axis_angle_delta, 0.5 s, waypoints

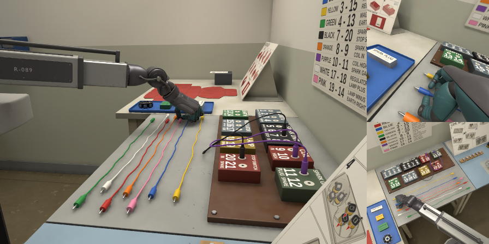R 651 398 -5, -6 38 -92, 100 7 -4, 5, tips 18 30 104, 19 64 103, 6 36 86, -8 31 78, -18 32 70. Base. Camera 840 -609 314, -20 93 -30, 98 20 -2

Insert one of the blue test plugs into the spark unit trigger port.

position: -0.2 0.0 -0.5; rotation: -0.22 0.97 -0.03 0.4; gripper: 0.0; thumb: -0.1 0.5 0.1; index: 0.0 -0.6 0.1; middle: 0.0 -0.1 0.0; ring: 0.0 0.0 0.0; little: 0.0 0.0 0.0
base: 0.0 0.0 0.0
